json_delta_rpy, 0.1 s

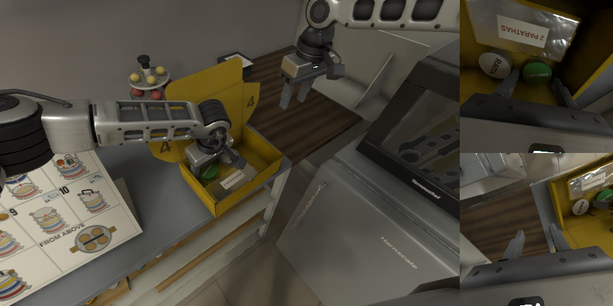R 531 -254 192, 7 5 -100, -36 93 2, 50. L 466 -12 46, 19 11 -98, -49 87 0, 68. Base. Head -10 50. Camera 116 -13 515, 63 -11 -77, -17 -98 0

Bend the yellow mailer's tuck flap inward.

{"left": {"position": {"x": -4.9, "y": -2.3, "z": 14.1}}}
